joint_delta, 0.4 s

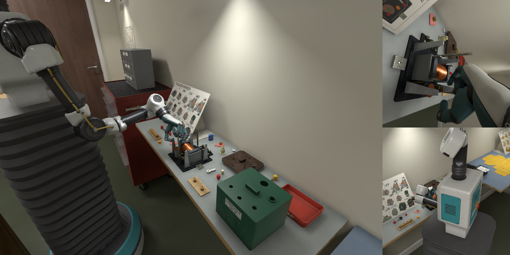R joints 6 11 86 -40 -93 38, 356 -439 892, -48 -35 -80, 60 -80 0, 21, tips 16 21 107, 17 71 108, 6 44 69, -10 41 63, -22 40 56. Torso joints 455. Base. Camera -159 -961 1333, 69 57 -44, 63 -78 -3

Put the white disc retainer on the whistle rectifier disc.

R504506533505471475501t500499500i500500500m500500505r500500503l500500503 B500500500
